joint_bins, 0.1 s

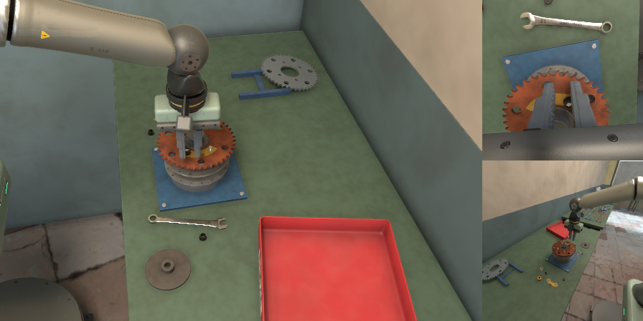R joints 31 24 34 92 -15 68 102, 554 -50 147, 0 0 -100, -100 9 0, 17. Torso joints 426. Camera 487 -669 777, 18 66 -73, 97 -22 4

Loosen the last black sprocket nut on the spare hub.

123 127 125 129 129 127 154 39 128
